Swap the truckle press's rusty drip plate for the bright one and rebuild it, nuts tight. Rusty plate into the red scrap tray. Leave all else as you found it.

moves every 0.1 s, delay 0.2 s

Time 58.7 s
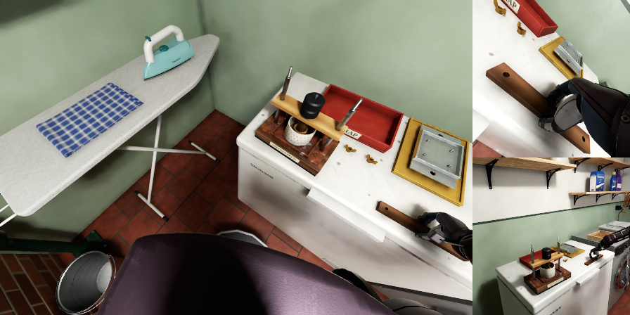C560 R633634269500600500559500581030t513518605i520560606m505560605r492535548l482534544e608556193 E515560

Rt500492500i500509500r500500505l500499505
Rt500493500i500508500m500503500l500499504
Rt500498500
Rt500501500r500500502l500500501
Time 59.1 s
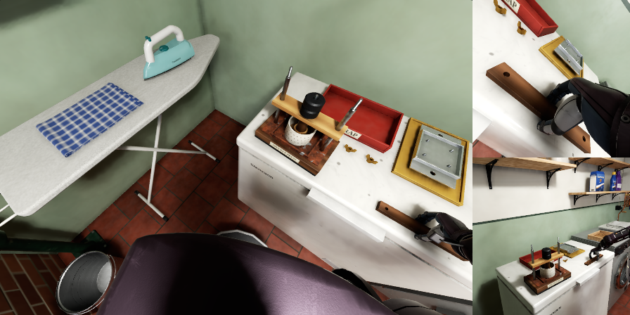C560 R632634269500600500559500581043t513511605i520566605m505567605r492534550l482533545e608556194 E515560

Rl500500501
Rt500502500i500499500r500500502l500500502
Rt500505500i500498500m500498500
Rt500508499i500496500m500497499r500500498l501500499
Rt500508499
R499500501500499500500i500496500
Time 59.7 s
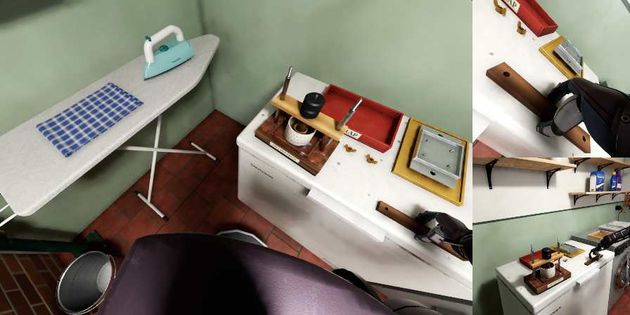C560 R632634269500600500559500581046t513510605i520570605m505567605r492534555l482533549e608556194 E515560

Rt500495501i500499500m500503501r499500502l500500502
Rt500494501r499500502l500500502
hold
Rt500497500r500500501
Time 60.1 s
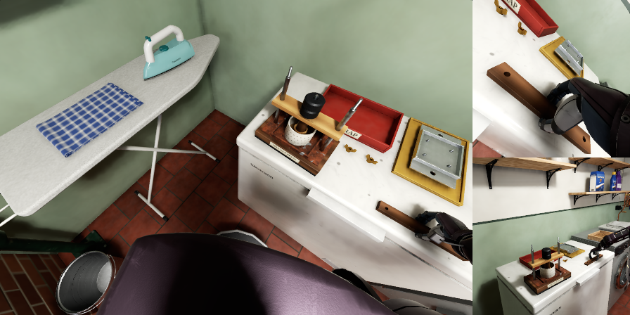C560 R632634269500600500559500581037t513517604i520567605m505565604r492534553l482533548e608556194 E515560

Rt500497500
R500501501
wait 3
R500490500t500500499m500501500
R500478501e498490494
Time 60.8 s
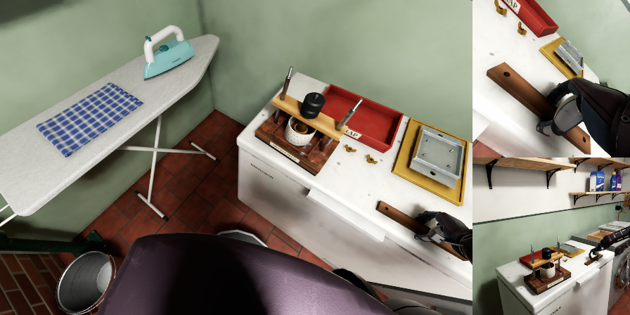C560 R633634270500600500559500581044t512510605i520567605m505567605r491534555l482533550e608556194 E515560

R499466505500501500500t500501500
R497459511
R497454521
R496454530
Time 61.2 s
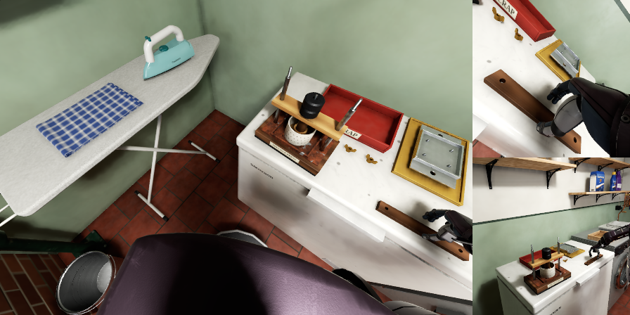C560 R633627270500600500559500581045t513511604i520567605m505568605r491534555l482533550e607553192 E515560

R495457538500501500500
R493460543
R491462545
R489464546500501500500
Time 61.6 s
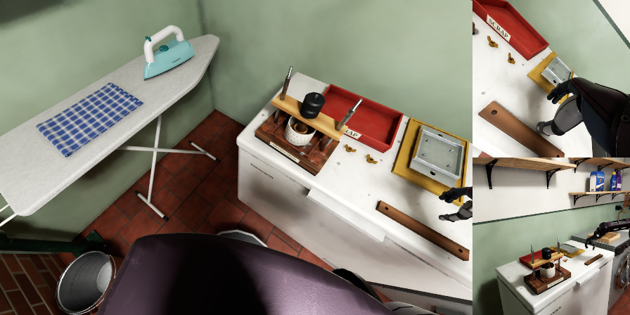C560 R632609281500600500560500580044t513511605i520567605m505568605r491534555l482533550e609551196 E515560

R487466546
R485467547
R482468546500501500500
R479468546e503485547
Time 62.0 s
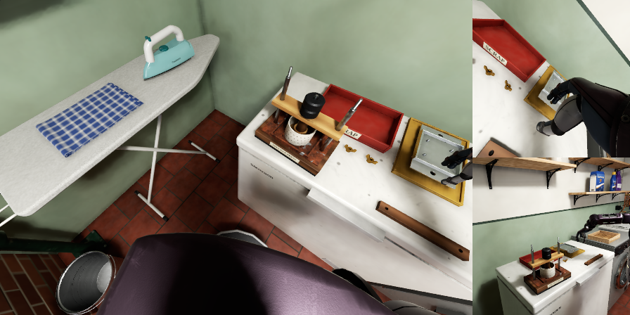C560 R628594298500600500561500579044t513511605i520567605m505568605r491534555l482533550e615548212 E515560

R477470545e500481548
R475470544
R471472543501501500500
R467473541e489474545
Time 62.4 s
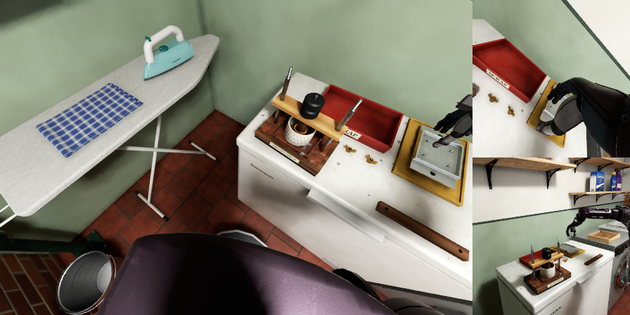C560 R620582316500600499562501579044t513511605i520567605m505568605r491534555l482533550e617543231 E515560

R463475538e484465543
R459477535e480461539
R454482531500501500500e476461536
R450486527e472463535
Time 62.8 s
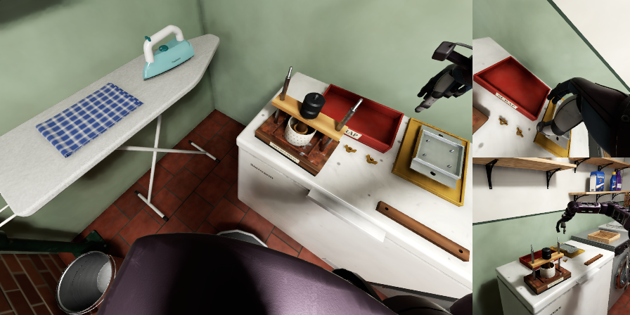C560 R608571333499600500562501578044t513511605i520567605m505568605r491534555l482533550e612532249 E515560

R447492521e470466531
R444498516e470473529
R443505510500501500500e473483528
R443511506e472486526
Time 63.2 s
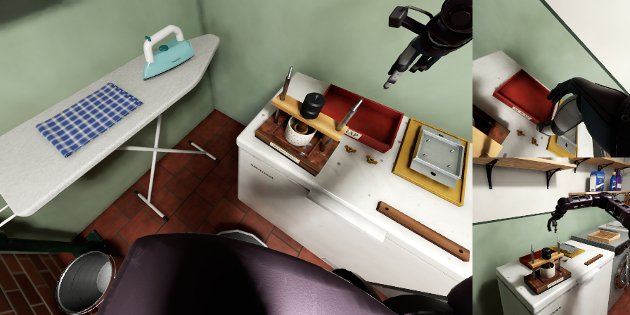C560 R589565344499600500563501577044t513511605i520567605m505568605r491534555l482533550e602517263 E515560

R445516502e471487525
R448518499e472491523
R459516497501501500500
R471512497
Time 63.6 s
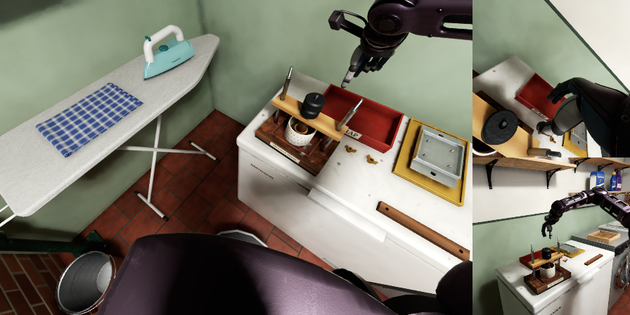C560 R567569347500600500564501577044t513511605i520567605m505568605r491534555l482533550e590510274 E515560

R485506498500500500500
hold
hold
hold
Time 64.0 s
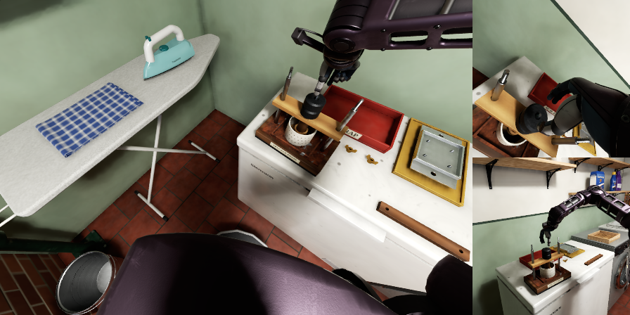C560 R555574347500600500565500576044t513511605i520567605m505568605r491534555l482533550e583510280 E515560

hold
hold
R498498499
hold
hold
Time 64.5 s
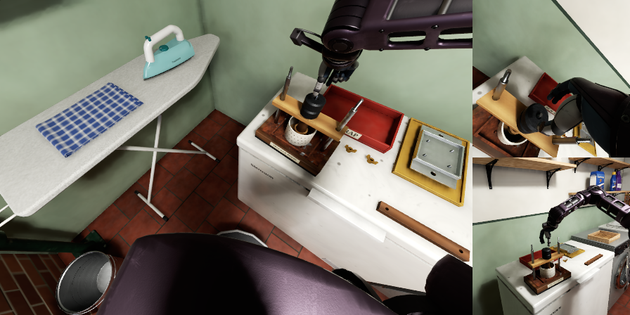C560 R554574347500600500564500576044t513511605i520567605m505568605r491534555l482533550e583510280 E515560

hold
Rt500498500i500503500
Rt500489500i500514498m500507499r500500505l500500501
Rt500473496i499526494m499518498r499507525l500500514
Rt499466490i498534488m498533492r496538541l497516534
Rt499470486i498530486m498532489r497571529l494551533
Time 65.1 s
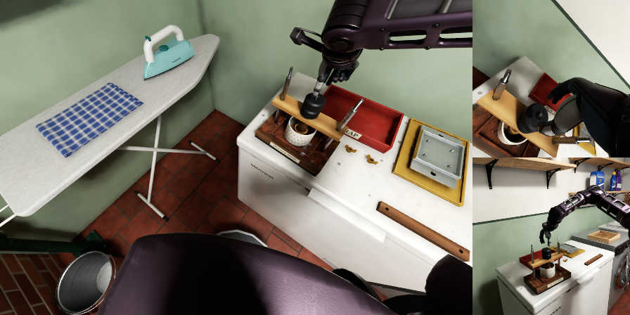C560 R554574347500600500564500577049t513509605i520571605m505569605r492534556l482533550e583509280 E515560

Rt500481487r499565512l491569510
Rt501491492r501541494l494556490
Rm500507495r501517492l498526485
Rt500498498r500509495l501508492
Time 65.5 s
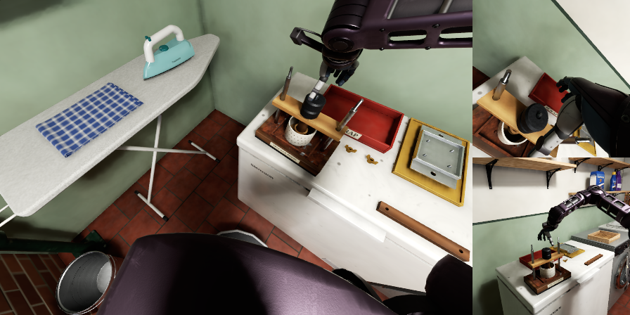C560 R554574347500600500564500577081t512473593i518607592m504604596r488593597l476575589e583509280 E515560

R498505499t500505505i500488509m500489508r500491508l502489509
R498513498t500511509m500488509r500489509
R499521498500501500500i500487509m500488509r500487509
R499525499t500509506i500487508m500488507r500485506l501492505
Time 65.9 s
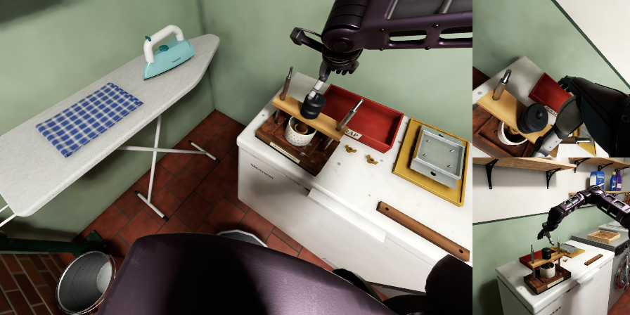C560 R554575347500600500564500576081t513470590i518608592m503608593r489609590l475600576e583510280 E515560

R499523499t500505503i500489506m500488505r500487504
R499518499t500505503i500489505m500489504r500492503
R499511499t500506503i500494502m500495501r500496501e498503503
Rt500508504m500497500
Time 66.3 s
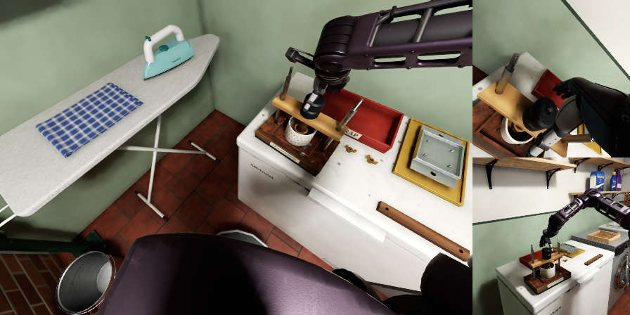C560 R554585346500600500565500576081t513482600i518590604m504589605r489588602l477586587e584515283 E515560

Rt500507503i500498500l500501500
Rt500506502i500499500l500504498
Rt500512501i500487500m500488500r500488500
Rt500512501m500488500
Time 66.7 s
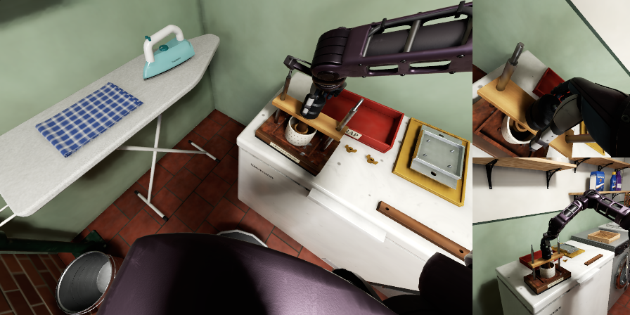C560 R554587346500600500565500576081t512489603i518585605m504585605r490585602l477586587e583515284 E515560

Rt500513500i500489500m500488500r500489500
Rt500511500i500489500m500488500r500489500
Rt500511500i500495500m500490500r500490500
Rt500505500i500495500m500495500r500495500
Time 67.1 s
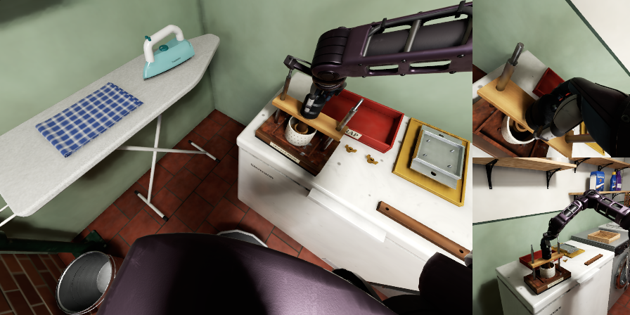C560 R554587346500600500565500576058t513502605i518573605m504574605r490574602l477589585e583515284 E515560

Rt500510500m500499500r500497500l500499501
Rt502528495i500488498m500495498l500498501
Rt504543487i500479496m500489497l500497502
Rt504545484i499475494m500486496
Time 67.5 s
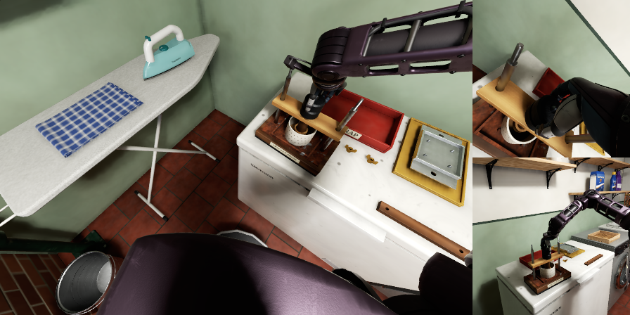C560 R554587346500600500565500576050t513506605i518569606m504569606r490566602l476589585e583515284 E515560

R499497500t504544484i499473494m500483496r500498500l500499500
R499491500i499472494
R499483500r500498500l500497501
R498475499l500497502
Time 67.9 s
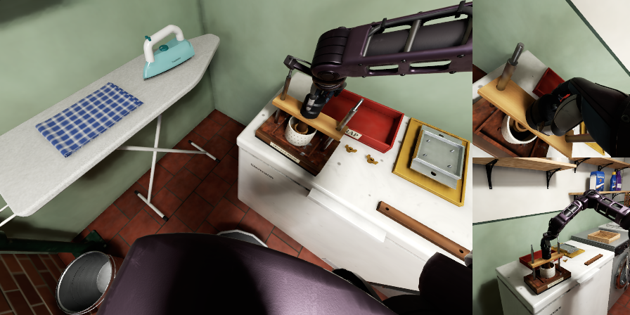C560 R554587346500600500565501576047t513511605i517570605m503570605r490564602l476586587e583515284 E515560

R498472498t503540486i500474494m501484496l500497502
R498474499t503538488i500475495l500497501
R499482499t502536489i500476495m500485497l500498501
R499490500t502534490i499477496l500497501
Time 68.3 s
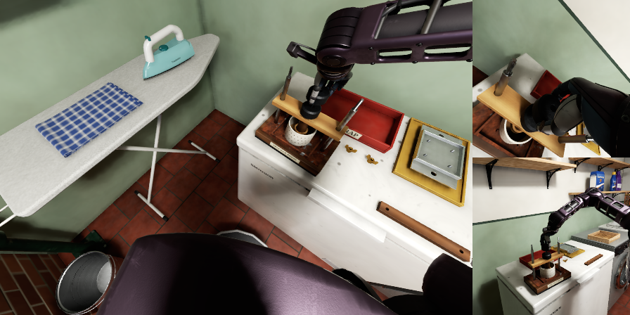C560 R554579346500600500565500576047t513511605i517570605m503570605r490563602l477581589e583511281 E515560

Rt502533490i499478496m500486497l500498501
R498498499t502533491l500499501
Rt502532491l500496501
Rt502534490i500477496l500498501
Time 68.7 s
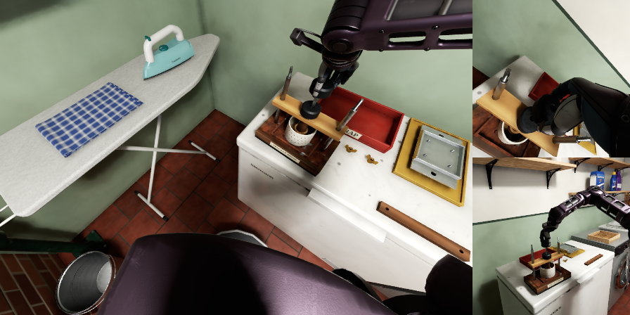C560 R554575346500600500565500576047t513510605i517570605m503570605r490563602l477577591e583510280 E515560

hold
R499498499t502537488i499476495m500485496l500501500
hold
R500497499t503538488i499475495
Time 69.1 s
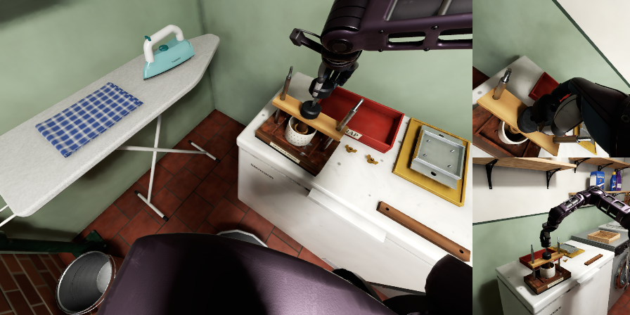C560 R554575346500600500565500576047t513510605i518570605m504570605r490563602l477573592e583510280 E515560

R507492501r500494499
R517488504500502499500
R534491507501503499500t502537489i500476495m501485497r500496499e512501490
R546500508501504500500r500501500e517507489
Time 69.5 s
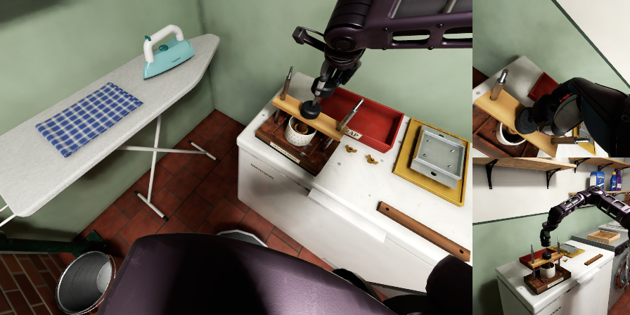C560 R556573347500600500565500576047t513510605i517570605m503570605r489562602l477574592e584510280 E515560

R554508506500505500500e522512487
R555513502500505500500t501536489i500477495r500499500e522515487
R554517498500505499500t501535490r501496499e521516487
R551519494501505500500e523522486
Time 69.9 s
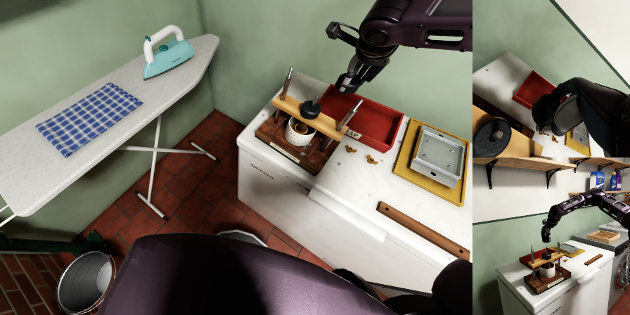C560 R575575350500600500570500572047t513510605i518570605m504570605r489563602l477574592e590513275 E515560

R550522490500506499500i499478496m500486497r500498499e524526484
R549523487501506500500
R548525483500506499500e523528479
R546525480500507499500t503535490r501497500e521527478
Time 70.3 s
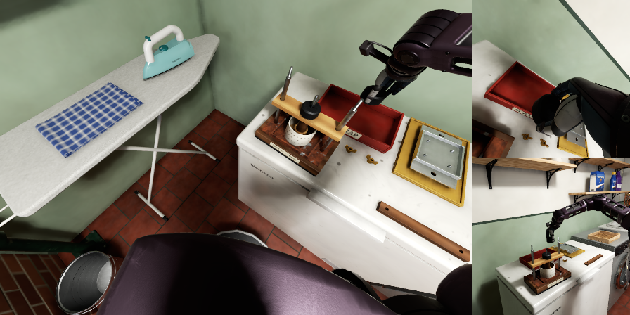C560 R596584348500600500575500566047t512510605i518569605m504570605r489562602l477574592e599521270 E515560

R544526476500507499500e520529476
R541526474501507500500e517524475
R539527469500507500500r500499500
R537526467500508500500e513520473
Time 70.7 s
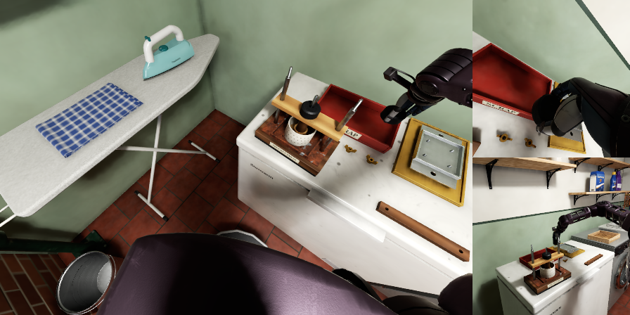C560 R615595340500600500581500559047t513510605i518569605m504570605r490562602l477574592e607532262 E515560

R534525464500508500500e512520470
R532525461500508499500
R529524457500508499500
R526523455500508499500
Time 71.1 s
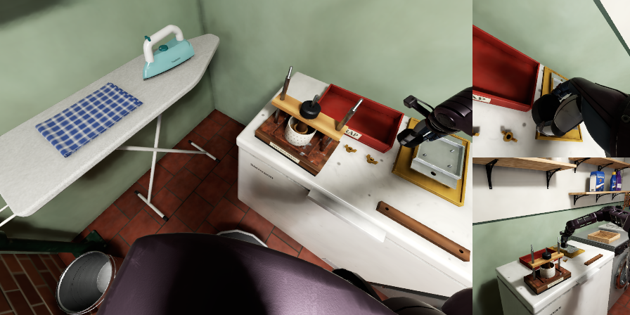C560 R630606326500600500586500550047t513510605i518569605m504570605r490562602l477574592e613540251 E515560

R522522453500509500500
R519521450500509500500
R515519448500509500500
R512517447500509500500
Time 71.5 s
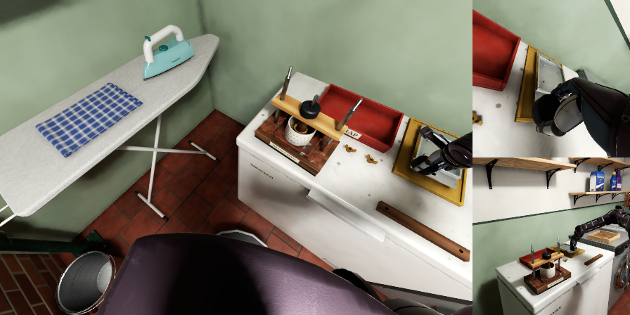C560 R641617309500600500592500540047t513510605i518569605m504570605r490562602l477574592e616546238 E515560

R507515450500509500500
R503514455500508500500
R500516469500506499500
R499518484
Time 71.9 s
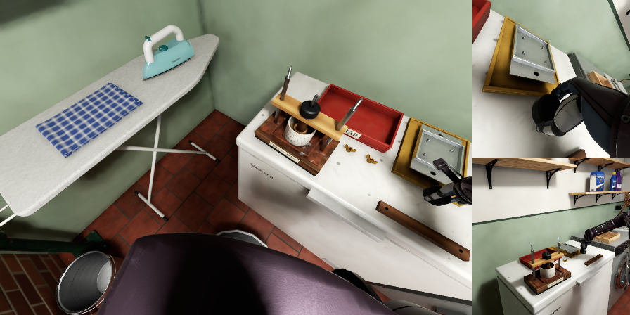C560 R646624288500600500596500528047t513510605i518569605m504570605r490562602l477574592e616550222 E515560

R499516496500501500500
R499513499t502528494i499483498m500489498
R499506500t500510499i500494499m500496499r500499500
Rt500499500i500501500m500501500r500501500l500501500
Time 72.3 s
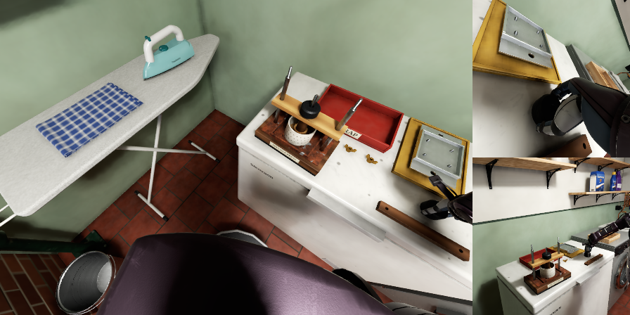C560 R646632282500600501597500524047t513510605i518569605m504570605r490562602l477574592e616551218 E515560

Rt500497500i500503500m500503500r500504500l500503499
Rt500495500i500505500m500505500r500506500l500505498
Rt500483498i500516499m500516499r500520500l500510496
Rt500486499i500512500m500512500r500517500l500508497
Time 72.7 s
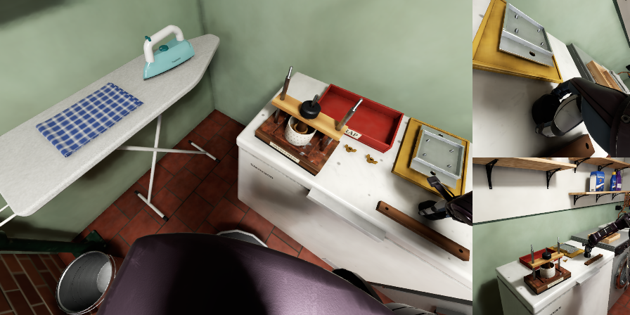C560 R647633282500600501597500524052t513507605i518572605m504572606r489564602l477575592e616551219 E515560

Rt500492500i500505500m499505500
Rt500500501r500504499l499501500
hold
Rt500502500
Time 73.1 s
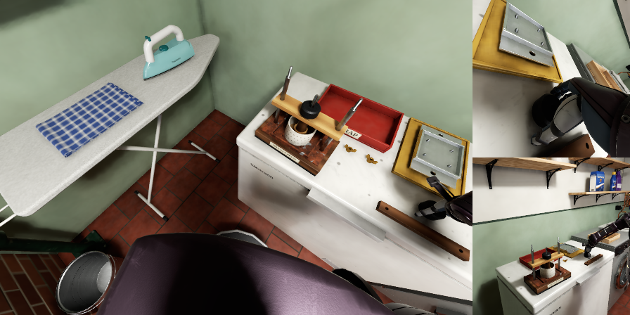C560 R647633282500600501597500524077t513494604i518583605m504584605r489582602l477583588e616551219 E515560

hold
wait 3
R500499501
hold
hold
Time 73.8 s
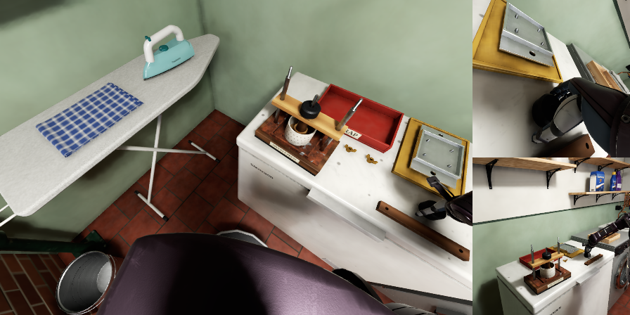C560 R647633282500600501597500524073t513496604i518582606m503582606r489582602l476581589e616551219 E515560

hold
R499489500
R499478501t500498500i500503500m500503500r500503500l500503498
R499469503500499500500
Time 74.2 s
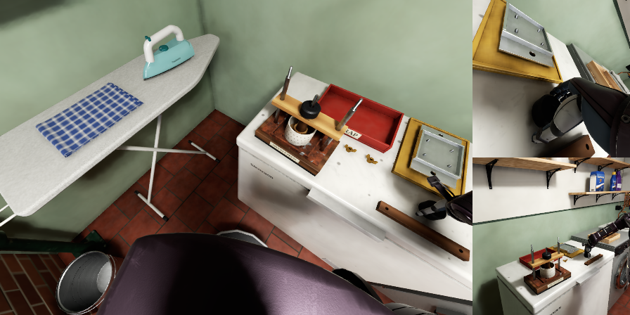C560 R647633282500600501597500524073t513496604i518582606m503582606r489582602l476581589e616551219 E515560

R498466507500497500500
R496462519500493500500
R494460530500489500500
R491458537499488500500
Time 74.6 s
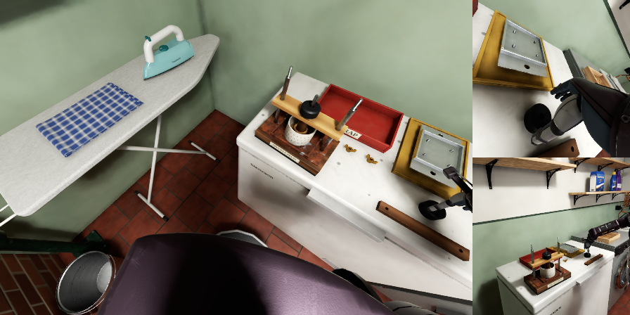C560 R647620284500600501596500527078t513494604i518585605m503585606r489585602l477582589e615551215 E515560

R489459538499488500500
R486459539500489500500
R484459539500489500500
R481460537500490500500
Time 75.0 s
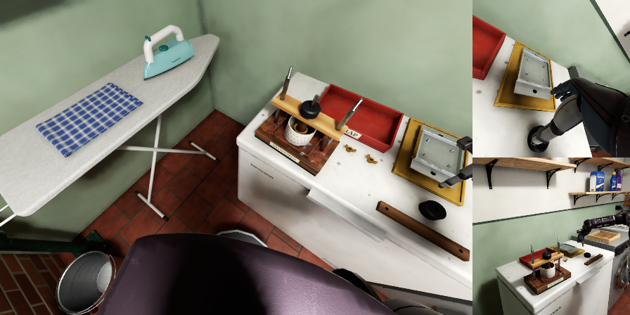C560 R643604298500600500591500542078t513494604i518585606m503585606r489585602l477582589e616548220 E515560

R478460537500490500500
R475461536500491500500
R472462535500492500500
R469464533500492500500e495480528
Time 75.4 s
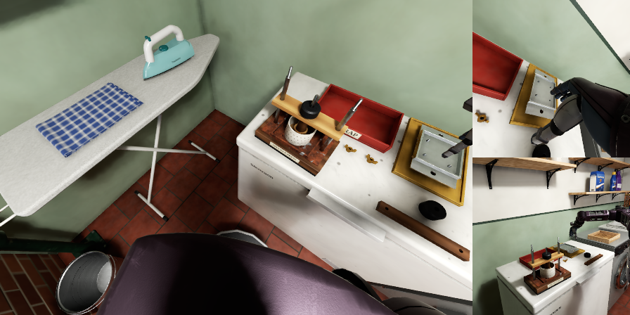C560 R635588313500600500584500554078t513494604i518585606m503585606r489585602l477582589e617544230 E515560

R467464532500492500500e492472529
R464465530500493500500e489466528
R461468528501493500500e486463527
R457471526501494500500e483463525
